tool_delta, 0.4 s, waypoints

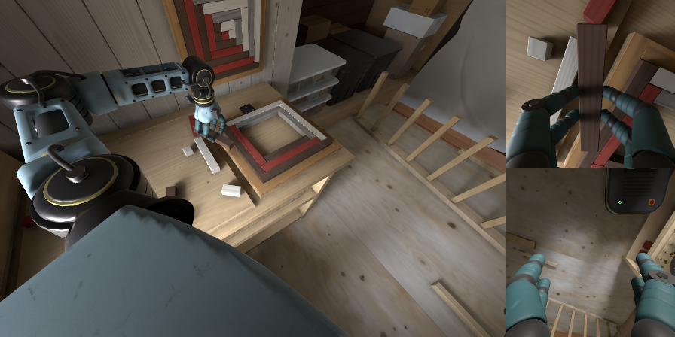R 435 343 -84, 0 100 0, -79 0 61, 112, tips 19 -66 131, 19 66 131, -19 66 131, -19 -66 131. L -148 466 482, -1 100 0, 57 1 82, 24, tips 18 20 130, 19 -20 131, -19 -20 131, -19 20 131. Base. Head 38 55. Camera 553, 0 82 57, 100 0 0

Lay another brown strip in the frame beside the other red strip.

R500500500500500500500t500500500i500500500m500500500r500500500 L415582507499500531485t500488496i500520492m500519492r500480492 B500500500 E499500
